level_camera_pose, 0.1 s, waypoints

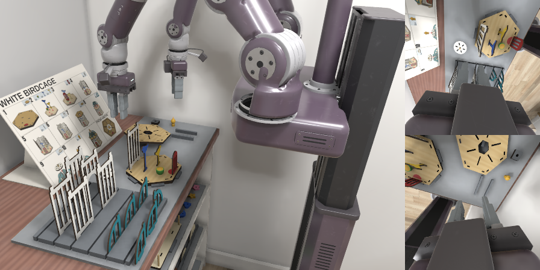R -72 416 1124, -1 100 0, -25 0 97, 40. L -228 405 900, 0 100 -1, 96 0 -27, 20. Base. Camera 625, 2 46 89, 100 -4 0
R482604531499600500475500597040 L443601475500600499596500473020 B500500500

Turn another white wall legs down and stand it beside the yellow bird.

R482604531500600500476500597040 L432603461500600500597500474020 B501499500
